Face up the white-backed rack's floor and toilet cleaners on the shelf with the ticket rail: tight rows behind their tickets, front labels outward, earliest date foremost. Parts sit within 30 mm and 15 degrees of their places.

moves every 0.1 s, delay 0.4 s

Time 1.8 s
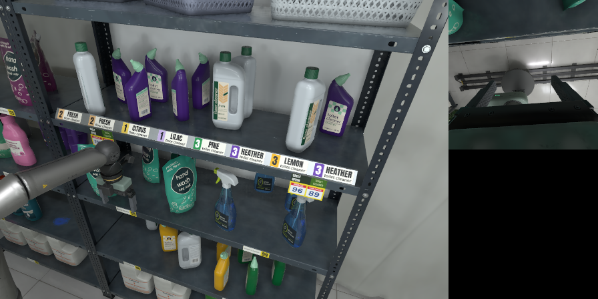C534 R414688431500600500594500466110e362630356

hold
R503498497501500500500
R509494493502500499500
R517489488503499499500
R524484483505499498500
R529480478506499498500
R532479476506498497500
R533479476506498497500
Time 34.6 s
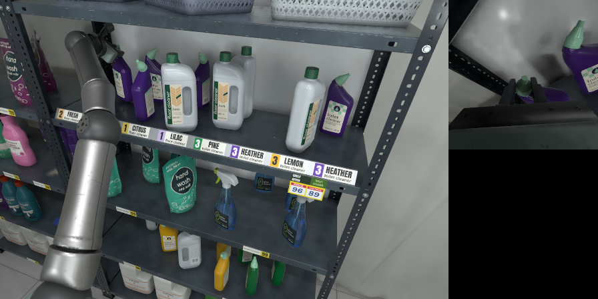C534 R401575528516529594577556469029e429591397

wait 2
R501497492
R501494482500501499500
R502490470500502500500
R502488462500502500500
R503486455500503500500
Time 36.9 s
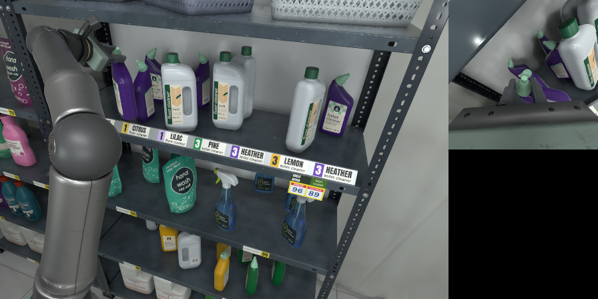C534 R428562462538530588568555452029e454565337

R547499480500507500500e519511481
R548500487501507500500e515510486
R550500494501507500500e512508490
R552500500500506500500e510507495
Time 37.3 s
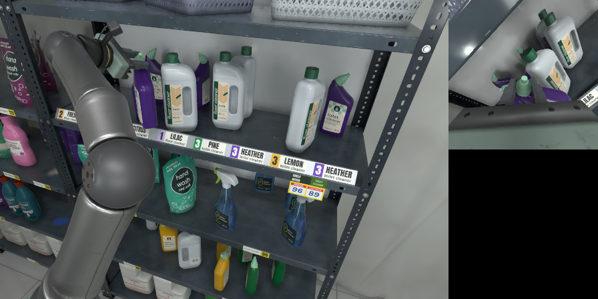C534 R448562449547530583563555445029e468570328

R552501504500506500500
R552502505500506500500
R551502505500505500500
R550504504500505500500
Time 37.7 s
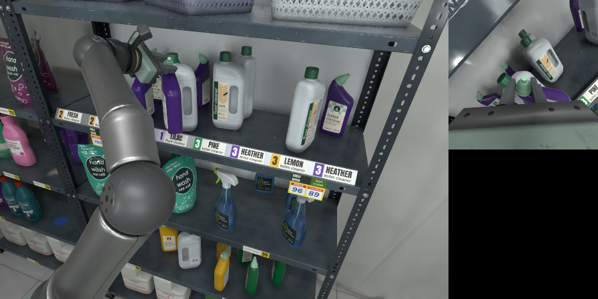C534 R470562444556529578557555439029e475574322

R547507503501505500500
R544510502500504499500
R544512500500504499500
R543513498500504500500
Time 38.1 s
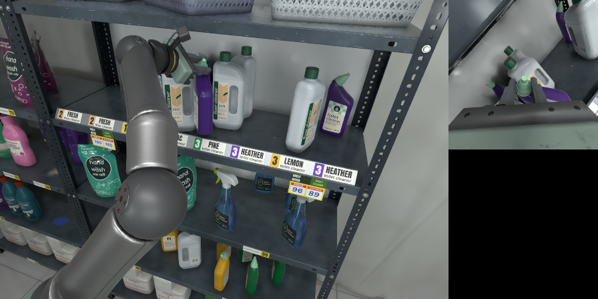C534 R494564447562530573551555434029e480577322

R540514497500504500500
R533514497500503500500
R523513497500502500500e510509500
R512509498
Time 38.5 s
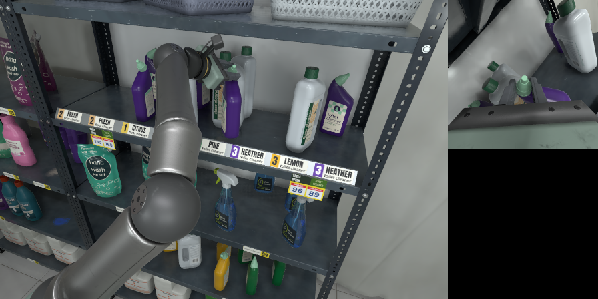C534 R515568449567529568547555431029e484581324

R504507499
R500504499
R499502499
hold
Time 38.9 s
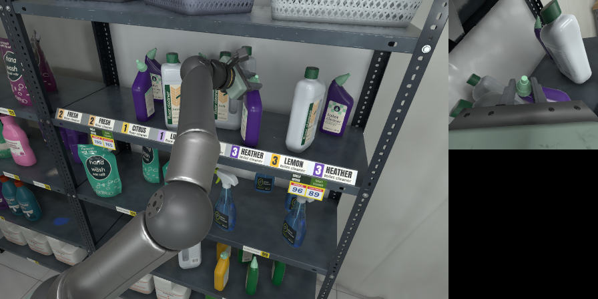C534 R530575449570529565543556429029e489585324

hold
R500500500499500500522
hold
hold
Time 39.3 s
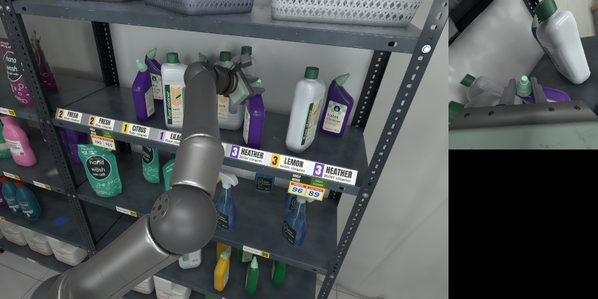C534 R531577448570529565543556429029e490586323

hold
hold
hold
hold
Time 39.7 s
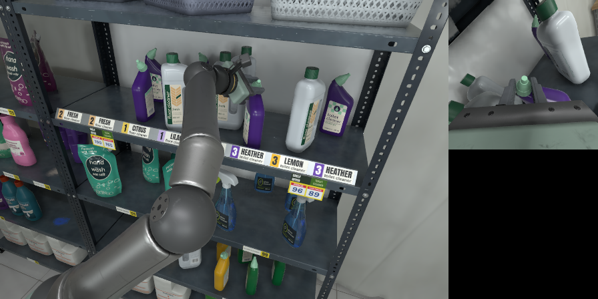C534 R531577448570529565543555429029e490586323

R501499500
R502497499
R499495496
R493494491
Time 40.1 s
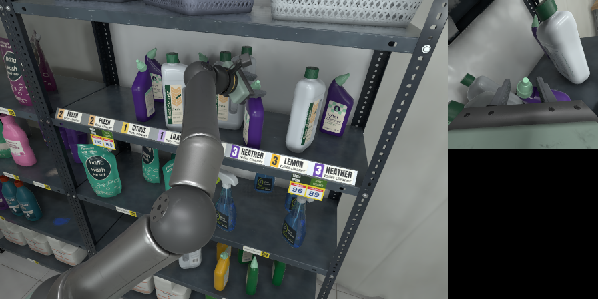C534 R531577448570529565543555429051e490586323

R486494488500501501500
R483494486
R485495485501499498500
R491497483503497493500
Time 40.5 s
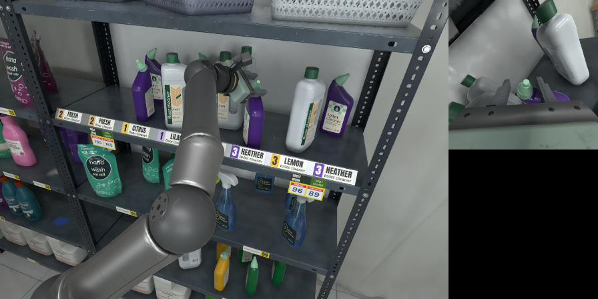C534 R531576448570529565543555428051e489585323

R499500483504496489500e505511472
R506503486504494486500
R512506488504492485500
R515507489503492485511
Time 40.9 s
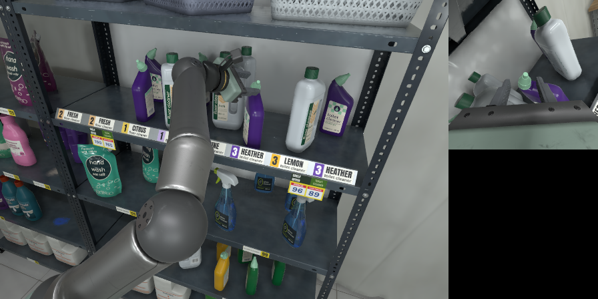C534 R525573441570528565543555429051e486583317

R517507490502491486500
R518506491502489486500
R520505490501488486500
R521505491499488487500
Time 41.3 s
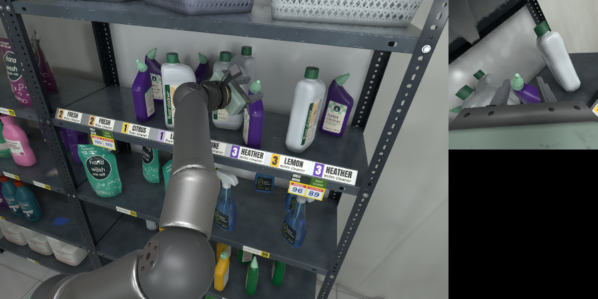C534 R527575435568510573560550437051e490590304

R522504492498487488500
R523504492497487489500
R524503492496486491500
R524501492495486491500
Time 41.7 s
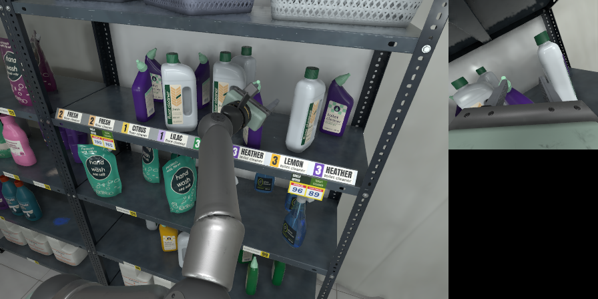C534 R535577430556493583579536450062e497603294

R523499491494486492500
R523499492492486493500
R522498493491486492500
R523498494491486493500
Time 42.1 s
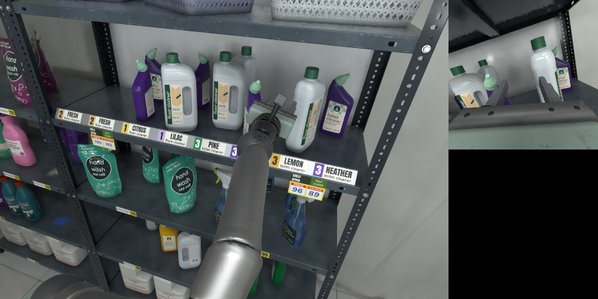C534 R546579427536489593592520466062e495603289

R522498495491487493500
R520498496491488493500
R517499496492490494500
R513500497495493496500
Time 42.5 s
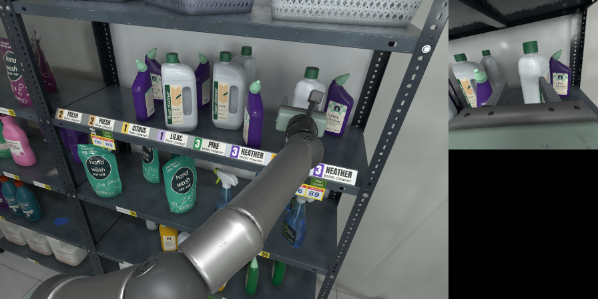C534 R557579424515496599599504485062e488590299

R507500499497496498500
R503499500499499499500
R500499500
hold
